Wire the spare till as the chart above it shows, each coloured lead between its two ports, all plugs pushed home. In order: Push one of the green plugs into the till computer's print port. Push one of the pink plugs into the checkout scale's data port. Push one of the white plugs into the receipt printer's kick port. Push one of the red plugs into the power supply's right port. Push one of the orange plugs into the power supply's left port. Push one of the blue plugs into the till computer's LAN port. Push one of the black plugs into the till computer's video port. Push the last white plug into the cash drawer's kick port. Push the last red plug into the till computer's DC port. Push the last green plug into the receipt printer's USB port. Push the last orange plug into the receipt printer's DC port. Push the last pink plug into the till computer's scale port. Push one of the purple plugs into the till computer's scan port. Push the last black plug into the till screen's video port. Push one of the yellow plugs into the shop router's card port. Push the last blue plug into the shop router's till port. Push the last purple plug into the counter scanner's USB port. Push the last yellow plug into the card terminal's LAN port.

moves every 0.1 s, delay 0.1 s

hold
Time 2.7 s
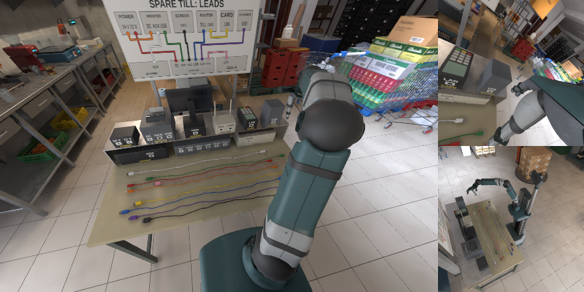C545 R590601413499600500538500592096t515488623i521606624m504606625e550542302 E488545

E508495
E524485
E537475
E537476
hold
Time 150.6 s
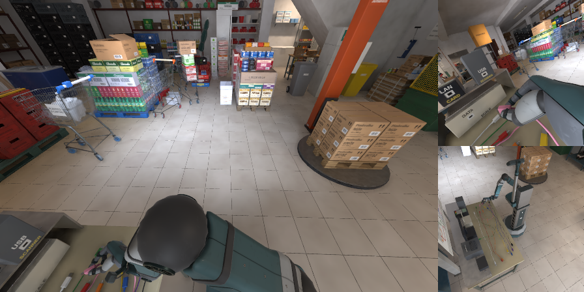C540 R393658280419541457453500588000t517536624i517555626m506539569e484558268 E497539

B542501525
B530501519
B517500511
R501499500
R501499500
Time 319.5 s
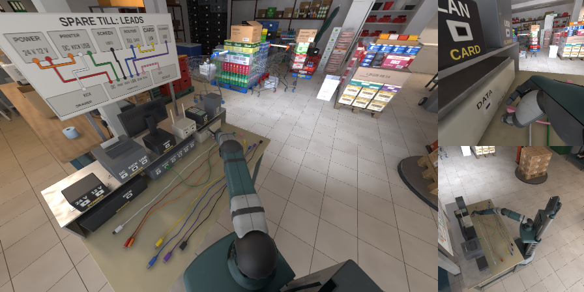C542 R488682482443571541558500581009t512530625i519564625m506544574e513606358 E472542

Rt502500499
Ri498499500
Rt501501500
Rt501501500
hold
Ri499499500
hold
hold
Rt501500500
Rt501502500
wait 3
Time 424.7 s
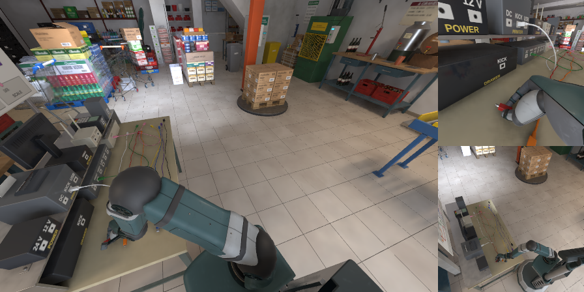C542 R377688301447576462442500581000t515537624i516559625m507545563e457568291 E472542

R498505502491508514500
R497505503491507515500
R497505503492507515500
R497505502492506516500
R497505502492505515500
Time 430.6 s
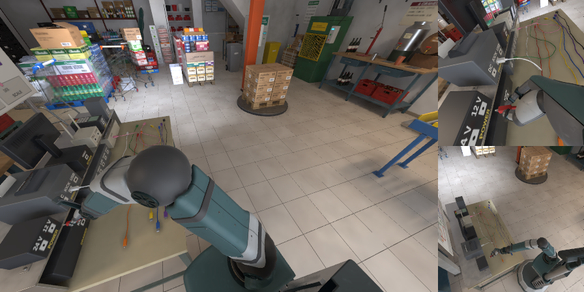C542 R364644304428553455481547586000t514538623i520558625m506538569e476549286 E472542

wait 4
R497499499496503496500
R495499498491506493500
R493499497490508491500
R493499497491508490500
R494498498491508490500
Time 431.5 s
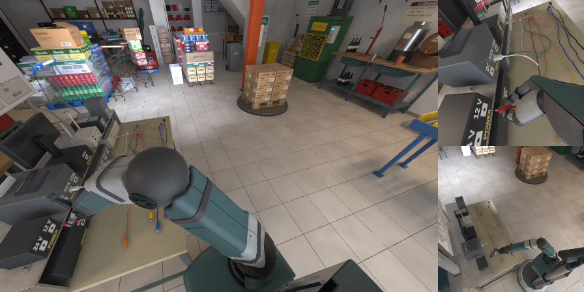C542 R362644303429555455492556582000t513538623i520558625m506538569e475550286 E472542

R493498497492508491500
R491499496495505494500
R488500496
R490500497499500499500
R493500498
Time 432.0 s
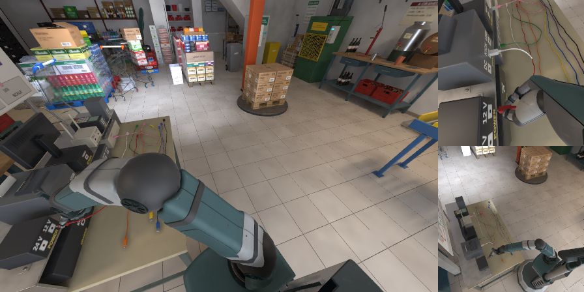C542 R358643302432559456508565575000t513538623i520558625m506538569e470554285 E472542

R495499499
R496499499
R497500498
R497500498
R498500499500500501500
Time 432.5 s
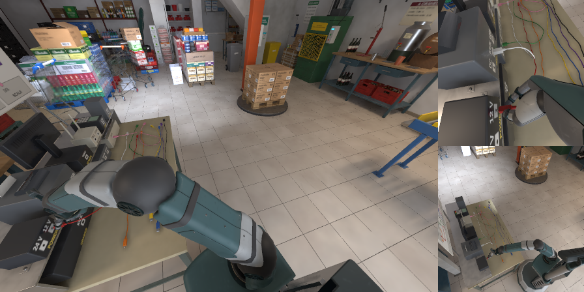C542 R355644301432559456508566575000t513538623i520558625m506538569e468555285 E472542

hold
hold
hold
hold
R496499498
R493499496
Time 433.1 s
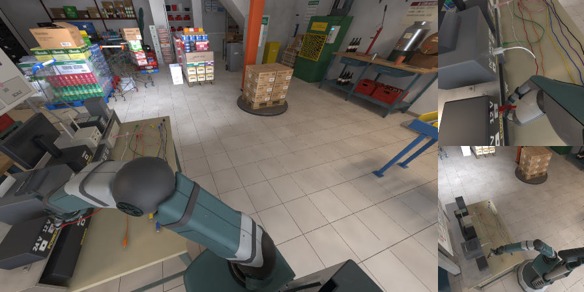C542 R355644301432558456508566575000t513539623i519558625m506538569e468555285 E472542

R492499495500499500500
R491500494
R491501494
R491502494
R491500495
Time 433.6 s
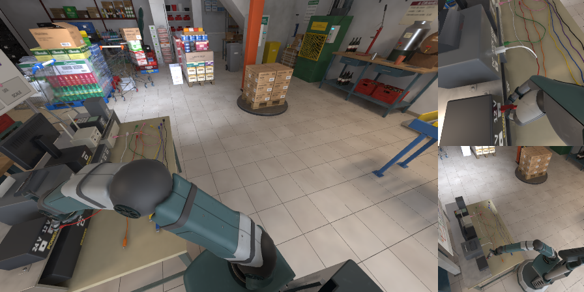C542 R352644299433559455508566574000t510542622i519560626m506538569e466557285 E472542

R491499496
hold
hold
R494501496
hold
hold
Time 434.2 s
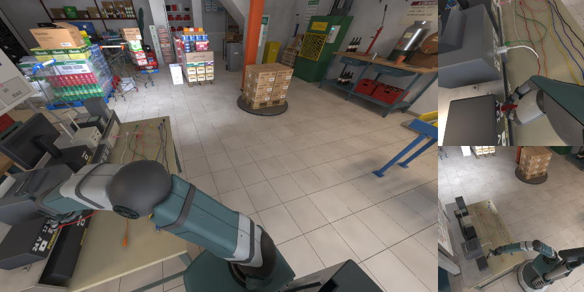C542 R351644299433559455508566574000t509542622i520560626m506538569e465558285 E472542

R496501497
R498500499500500501500
R501500500
R502500500500500500500
R502500500
hold
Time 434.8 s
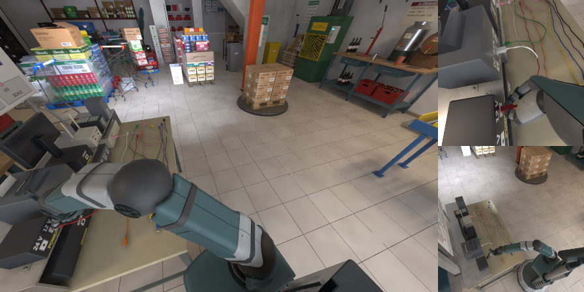C542 R352643300432558456508566575000t510541622i520560626m506538569e467557285 E472542

hold
Rt504510497i500488496m500499502
Rt499500500i500499500m500500501
Rt500498500i500502500m500500499
Rt500496500i500504500m500501499
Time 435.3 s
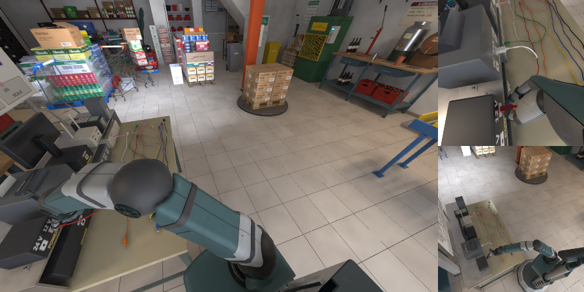C542 R353643300432559455508566575000t510540623i520560626m506538571e467557285 E472542

Rt502490500i499508499m500502501
Rt504487501i499509500m500503503
Rt504490501i497504500m500503503
Rt503495501i497500500m500503503
R502499501i497498500
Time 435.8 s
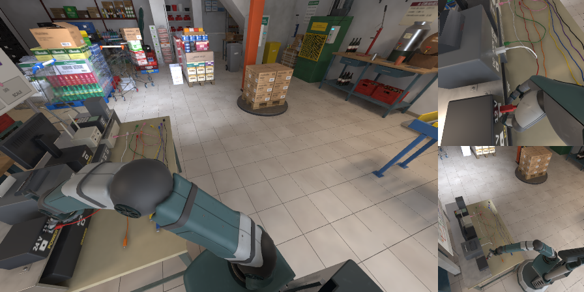C542 R353643300432559455508566575013t514527624i518569626m506541572e467557285 E472542

R505497502i498499500m500502501
R508495504
R511493505500501500500
R513492506
R516490507501500500500
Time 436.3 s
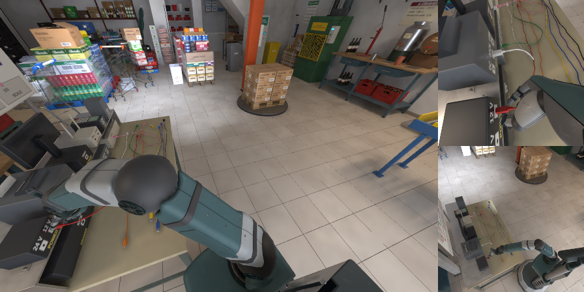C542 R357641302432559456509566575014t515526624i516568626m506543574e470554285 E472542

R516490507
R515491507501500499500
R510494505
R505497502
hold
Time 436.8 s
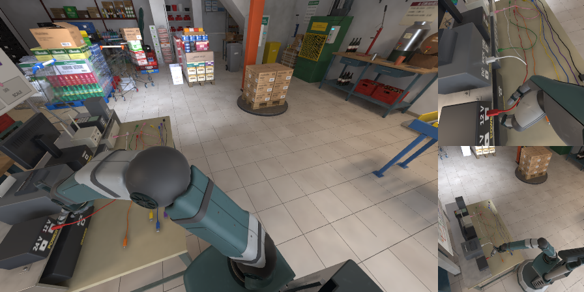C542 R363637305432560457509565576014t515526624i516568626m506543574e476549285 E472542

hold
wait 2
R512498504500501500500
R525497509500502500500
R535496512502500500500
R537497513505497500500
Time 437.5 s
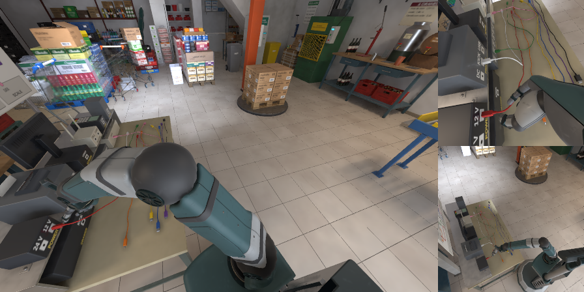C542 R369636307432560458510565576014t515526624i516568626m506543574e480547286 E472542

R530500513508492499500
R520503511510487498500
R512505509511485498500
R509504508511485498500
R508504508511486498500
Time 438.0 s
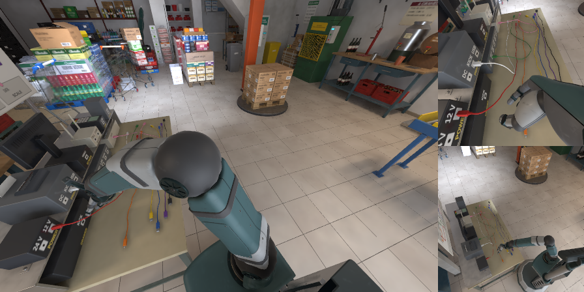C542 R382637312440567456497553585014t515526624i516568626m506543574e489542286 E472542

R507504507511486498500
R506505506511485498500
R505505506511485498500
R505504506511486498500
R505504506511486498500
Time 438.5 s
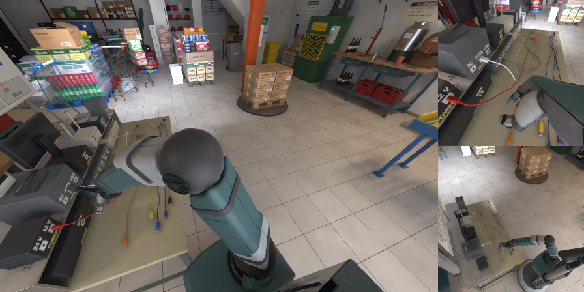C542 R386640315454578456475536590014t515526624i516568626m506543574e490542287 E472542

R504504505511486498500
R504505505511486498500
R504505505511486498500
R504505504511486498500
R503505504511486498500
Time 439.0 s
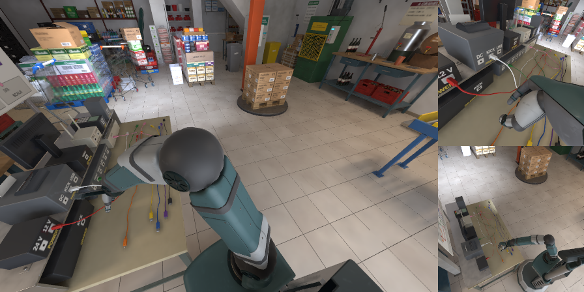C542 R389643319468587463452519586014t515526624i516568626m506543574e490542288 E472542

R503505504511486498500
R503504504511486497500
R503504504511486497500
R503505504512486498500
R503506504512486498500
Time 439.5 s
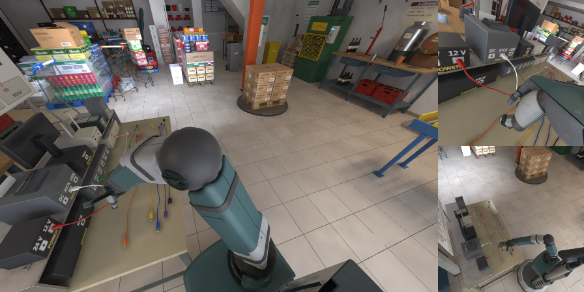C542 R391646321481595474431506573014t515526624i516568626m506543574e489542289 E472542

R503505503511486497500
R503505503511486497500
R503506503512486497500
R503506504512486497500
R503505503511486497500
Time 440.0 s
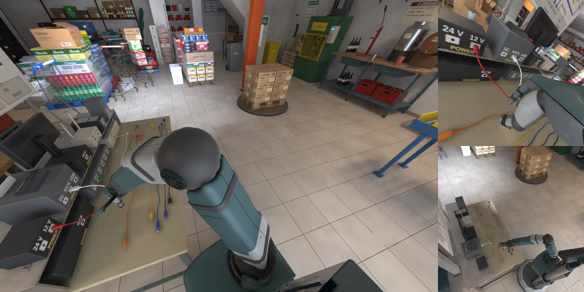C542 R393649324490599492415496552014t515526624i516568626m506543574e488543289 E472542

R503505503511487497500
R504505503512487498500
R504506503512486497500
R504506503512486497500
R503506503512487497500
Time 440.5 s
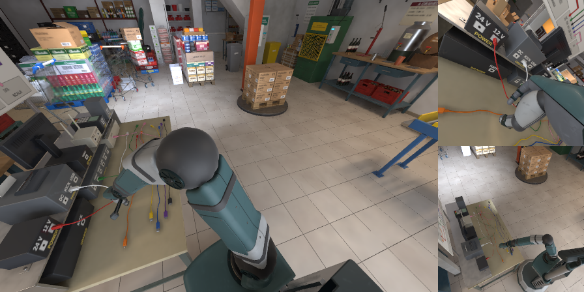C542 R395652326495599512404492527014t515526624i516568626m506543574e488543290 E472542

R504506504512487497500
R504506504512487497500
R504506503512487497500
R504506503512487497500
R504506503513487497500
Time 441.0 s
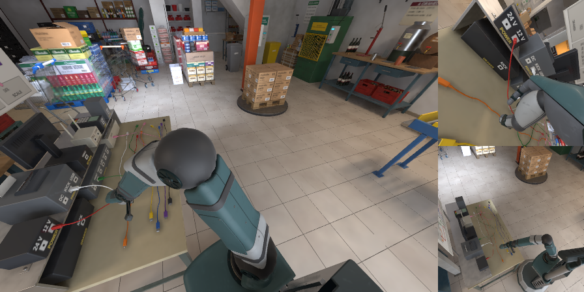C542 R397655329495594533400495501014t515526624i516568626m506543574e487544290 E472542

R504506503512488497500
R503504502507492498500
hold
R500500500500500500500
hold
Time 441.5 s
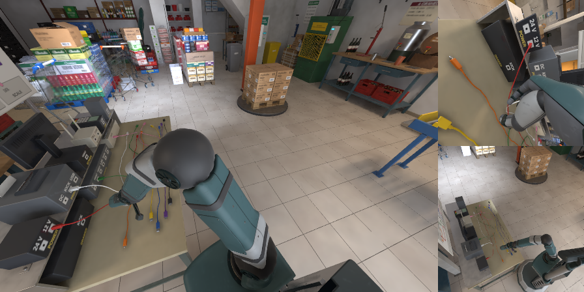C542 R399657330493588546401500484014t515526624i516568626m506543574e486544290 E472542

B499500500
B490500501
B476500502
B464500503
B462500503
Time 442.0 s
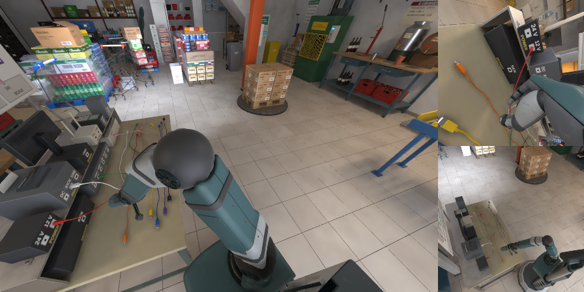C542 R399657330493589546401500485014t515526624i516568626m506543574e485544292 E472542

B471500502
hold
hold
hold
hold
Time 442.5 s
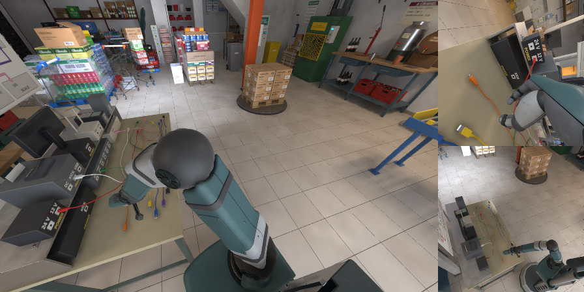C542 R399657330493588546401500485014t515526624i516568626m506543574e486544290 E472542

hold
hold
R499501500
R495503492500498500500
R490506484500496500500
